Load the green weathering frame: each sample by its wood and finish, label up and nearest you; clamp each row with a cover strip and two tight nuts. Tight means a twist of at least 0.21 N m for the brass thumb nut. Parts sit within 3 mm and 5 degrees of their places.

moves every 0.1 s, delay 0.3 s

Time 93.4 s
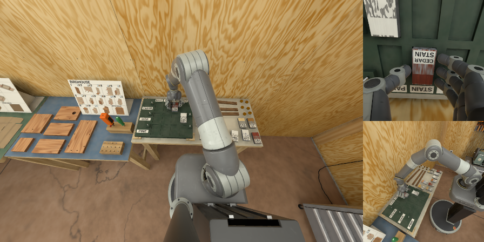C560 R488706409500600500400500505054t500461676i530537678m500538678r470538678e510568341

R535486471
R539493467499498500500
R541498466
R541500466499499499500
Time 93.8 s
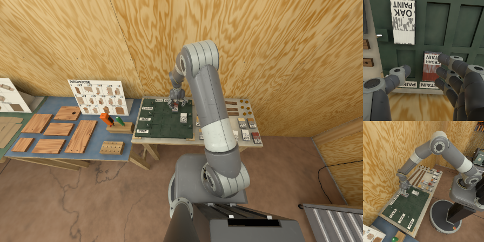C560 R501697399500600501400499503054t500461676i530537678m500538678r470538678e516556335

R541500465500498499500
R541500465500498500500
R541500466499498500500
R541500466
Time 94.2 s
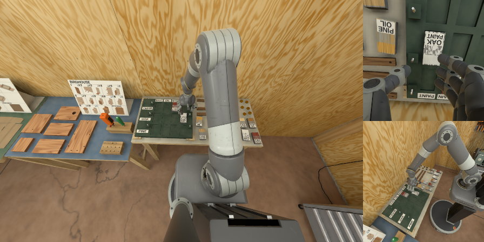C560 R519697383500600501400500500054t500460676i530537678m500538678r470538678e526547328

R541500466499499500500e519488486
R541499466500498500500e520489486
R541500466
R541500466499499499500
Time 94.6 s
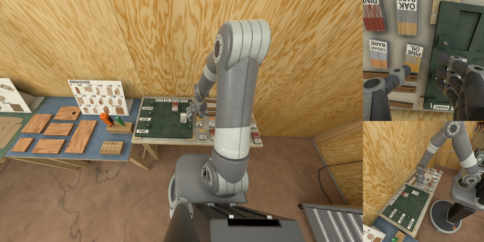C560 R534697370499600500400499498054t500460676i530537678m500538678r470538678e536541322

R540502466499498499500
R539504467
R533509472499499500500
R524515481499498500500
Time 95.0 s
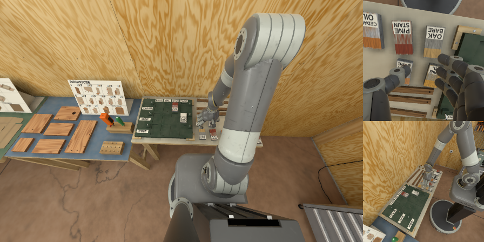C560 R552697354500600500400500495054t500460676i530537678m500538678r470538678e547537316

R514517489
R505514495500499499500
R500508499
R499503500
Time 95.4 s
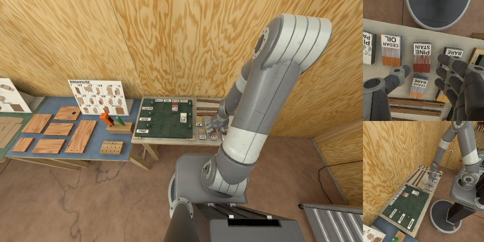C560 R563703345499600500400499493054t500460676i530537678m500538678r470538678e557539317

hold
hold
R500505500
R500510500
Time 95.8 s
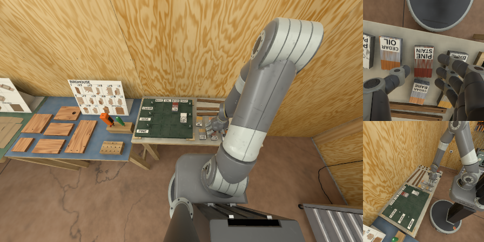C560 R563705345500600500400500493054t500460676i530537678m500538678r470538678e556540319

R500514500
R500515500
R500515500
R500513500
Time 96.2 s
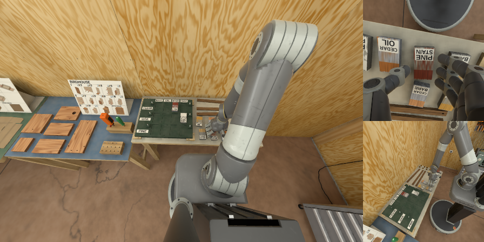C560 R563710345500600500400500493054t500460676i530537678m500538678r470538678e557543323

R500509500
R500505500
R500502500
hold
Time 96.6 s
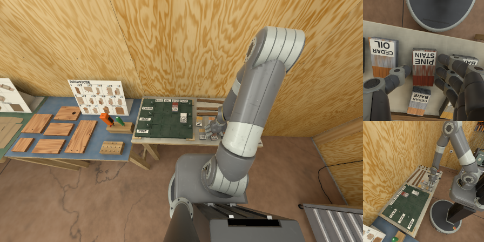C560 R563714345500600500400500493054t500460676i530537678m500538678r470538678e558548328

hold
Rt500504500i500496500m500496500r500495500
Rt500505500i500495500m500495500
Rm500495500r500495500
Rt500506499i500497499m500497499r500497499
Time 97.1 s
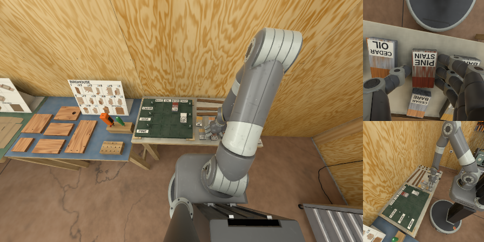C560 R563715345500600500400500493053t500461676i530537678m500537678r470537678e559548328

Rt500514496i500494498m500494498r500494498
Rt500521493i500490497m500490497r500490497
R500499500t500519495i500491498m500491498r500491498
R500496500i500490498m500490498r500490498
R500492500
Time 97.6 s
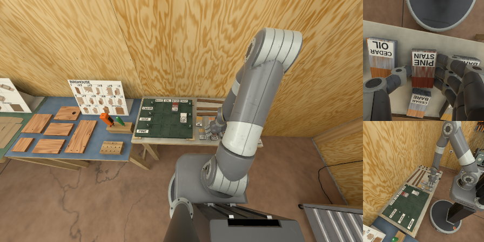C560 R563715345500600500400500493045t500465675i530533678m500533678r470533678e559548328

R500483500
R498475500t500517495i500491498r500491498
R489468501t500516495m500491498
R478466502t500516496
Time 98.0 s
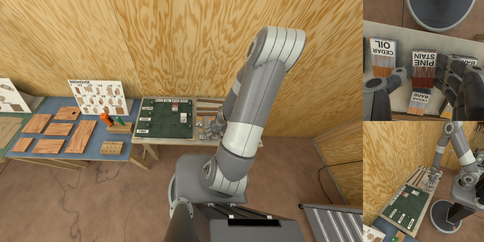C560 R563711345500600500400500493045t500465675i530533678m500533678r470533678e558545325

R464475504500501500500
R454487505500502500500
R449495506499502500500t500515496
R447499506499502501500e465501501
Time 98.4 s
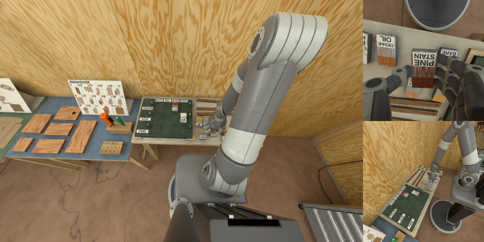C560 R554698346500600501400500493045t500465675i530533678m500533678r470533678e549535314

R447500505500502501500r500492498e465502502
R448500505500502500500e468503500
R448500506500502500500e470504499
R448500506500502501500e470505499
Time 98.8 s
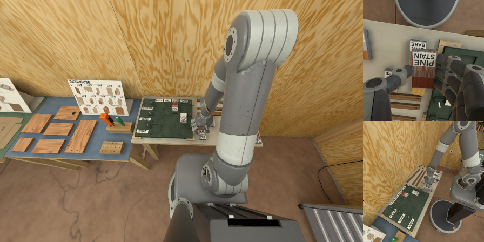C560 R531697349500600500400500497045t500465675i530533678m500533678r470533678e533535313

R448500506500502501500
R448500505500502501500
R450503505
R454507505500502500500
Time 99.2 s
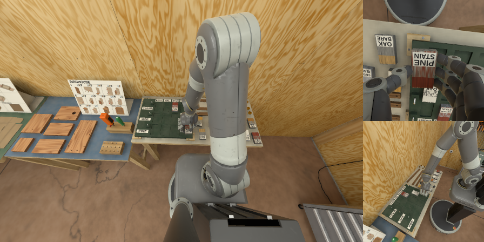C560 R508697352500600500400500500045t500465675i530533678m500533678r470533678e519537313

R465514504500502500500
R477518503501502501500
R490516501
R498511500500501501500
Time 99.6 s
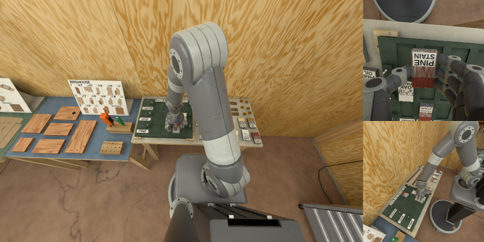C560 R487701354501600500400501503045t500465675i530533678m500533678r470533678e507542314

R501505500
hold
hold
R500502500
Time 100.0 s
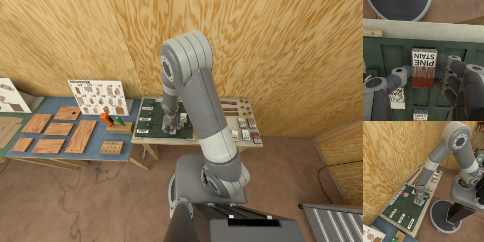C560 R486705354500600500400500505045t500465675i530533678m500533678r470533678e503546318

R500505500
R500506500
R501505500
R501504500
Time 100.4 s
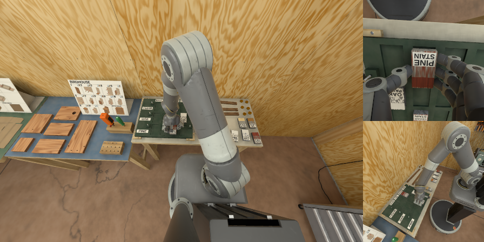C560 R486707354500600500400500505045t500465675i530533678m500533678r470533678e503547319

R500504500
R500504500
R500503500
hold
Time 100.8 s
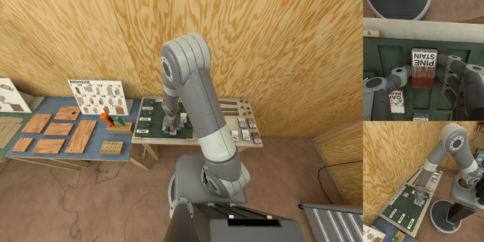C560 R486709354500600500400500505045t500465675i530533678m500533678r470533678e503548320

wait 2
Rt500508498i500496499m500496499r500496499
Rt500499500i500499500m500499500r500499500
Rt500498500i500502500m500502500r500501500
Rt500498500i500503500m500503500r500503500
Rt500499500
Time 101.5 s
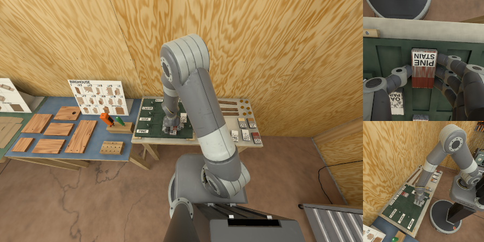C560 R486709354500600500400500505047t500463676i530534678m500534678r470534678e503549321

Rt500499500
Ri500501500m500501500
Rt500498500i500501500m500501500r500501500
R500497500
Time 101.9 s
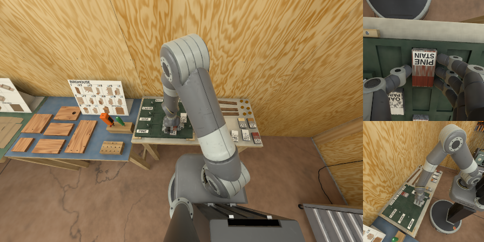C560 R486709354500600500400500505052t500462675i530536678m500537678r470537678e503549321

R500492500
R502485500
R506478501
R518476502
R534479504
R546486505
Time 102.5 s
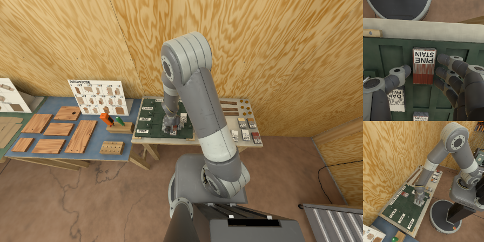C560 R487703354500600500400500505053t500461675i530537678m500537678r470537678e506544317

R552493506
R553498506e527495504
R553500505
R553500506500499499500
